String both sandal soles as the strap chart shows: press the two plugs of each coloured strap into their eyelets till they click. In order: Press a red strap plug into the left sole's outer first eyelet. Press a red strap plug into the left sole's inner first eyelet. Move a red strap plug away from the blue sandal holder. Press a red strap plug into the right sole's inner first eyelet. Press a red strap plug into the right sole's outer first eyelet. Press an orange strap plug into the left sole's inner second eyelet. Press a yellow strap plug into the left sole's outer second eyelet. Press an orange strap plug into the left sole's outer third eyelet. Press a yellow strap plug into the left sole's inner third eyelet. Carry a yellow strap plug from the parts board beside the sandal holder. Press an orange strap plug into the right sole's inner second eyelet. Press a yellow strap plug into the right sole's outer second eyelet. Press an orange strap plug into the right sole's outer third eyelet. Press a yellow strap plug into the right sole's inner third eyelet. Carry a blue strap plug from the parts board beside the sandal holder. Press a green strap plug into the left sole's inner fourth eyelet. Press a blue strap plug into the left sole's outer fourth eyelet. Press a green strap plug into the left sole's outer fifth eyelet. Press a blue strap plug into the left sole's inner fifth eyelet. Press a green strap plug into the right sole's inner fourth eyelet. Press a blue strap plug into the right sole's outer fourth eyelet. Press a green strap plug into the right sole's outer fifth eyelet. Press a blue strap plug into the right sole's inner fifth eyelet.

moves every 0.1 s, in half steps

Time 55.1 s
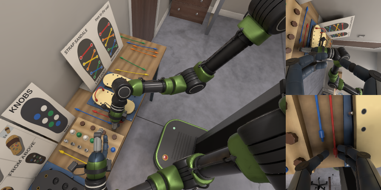C561 R473687315500600500537500593019t500482645i512518647m488518646e562647353 L465634286494527596505404527026t500522629i512479631m488479631e546656256

Rt500504500
Rt500504500i500495500m500495500
Rt500504500i500495500m500495500
Rt500504500i500495500m500495500
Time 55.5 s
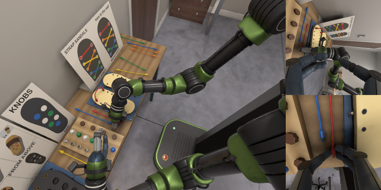C561 R473687315500600500537500593009t500486645i512512647m488512647e562647353 L465634286494527596505404527026t500522629i512479631m488479631e546656256

Rt500504500i500495500m500495500
Rt500499500i500499500m500495500
Rt500501499i500499499m500499499
Rt500505498i500496498m500497498
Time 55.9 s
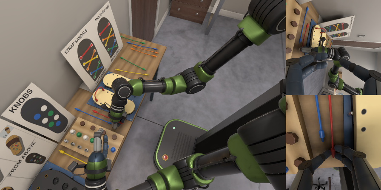C561 R473687315500600500537500593007t500486645i512511647m488509647e562647353 L465634286494527596505404527026t500522629i512479631m488479631e546656256

Rt500509497i500494498m500496498
hold
hold
Rm500495498
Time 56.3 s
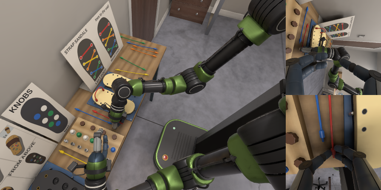C561 R473687315499600500537500593005t500488645i512510646m488509646e562647353 L465634286494527596505404527026t500522629i512479631m488479631e546656256

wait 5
R504498502
R504492502
R504480502
R501466502
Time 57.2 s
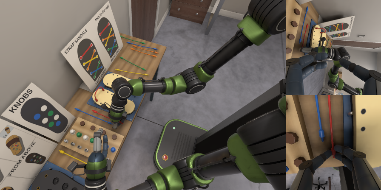C561 R473686315500600500537500593005t500488645i512511647m488509646e562647353 L465634286494527596505404527026t500522629i512479631m488479631e546656256

R501450502
R501444502
R503456501
hold
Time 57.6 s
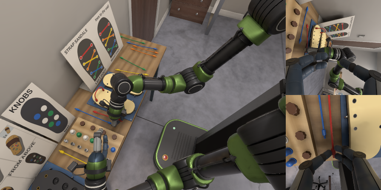C561 R473678315500600500537500593005t500488645i512511647m488509646e560646353 L465634286494527596505404527026t500522629i512479631m488479631e546656256

R503492501
hold
hold
R512478499
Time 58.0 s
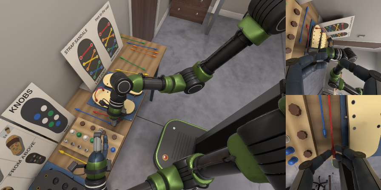C561 R473678315500600500537500593005t500488645i512511647m488509646e560646353 L465634286494527596505404527026t500522629i512479631m488479631e546656256

R526456502502502506500
R543428517506502516500
R557418539511504527500
R563424568516504535500
